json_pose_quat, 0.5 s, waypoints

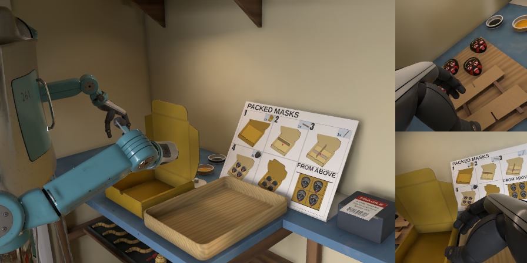R 402 -6 211, -31 76 -57, 93 38 0, 32, tips 15 23 124, 24 70 125, 7 70 125. L 276 519 136, -4 -19 -98, -82 -56 14, 54, tips 15 -12 124, 21 -81 125, 4 -82 125. Base. Camera 396 -957 571, 13 95 -29, 99 -14 -3
{"right": {"position": [0.402, -0.006, 0.211], "rotation": [0.384, -0.494, -0.736, -0.257], "gripper": 0.032, "thumb": [0.015, 0.023, 0.124], "index": [0.024, 0.070, 0.125], "middle": [0.007, 0.070, 0.125]}, "left": {"position": [0.276, 0.519, 0.136], "rotation": [0.093, 0.883, -0.459, 0.028], "gripper": 0.054, "thumb": [0.015, -0.012, 0.124], "index": [0.021, -0.081, 0.125], "middle": [0.004, -0.082, 0.125]}, "base": [0.000, 0.000, 0.000]}

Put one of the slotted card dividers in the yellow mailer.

{"right": {"position": [0.402, -0.006, 0.210], "thumb": [0.015, 0.023, 0.125], "index": [0.024, 0.070, 0.126], "middle": [0.006, 0.070, 0.125]}, "left": {"position": [0.279, 0.518, 0.027], "rotation": [-0.026, 0.875, -0.473, 0.096], "gripper": 0.053, "thumb": [0.015, -0.014, 0.124], "index": [0.021, -0.080, 0.125], "middle": [0.004, -0.079, 0.125]}}
